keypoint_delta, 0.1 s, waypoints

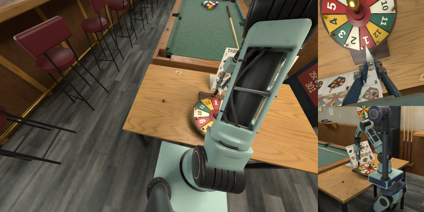R 400 518 466, 0 100 0, -98 0 22, 23. Base. Camera 660, 0 86 52, 100 0 0

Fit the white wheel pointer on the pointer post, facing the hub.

R499509500489500504514500497 B500500500
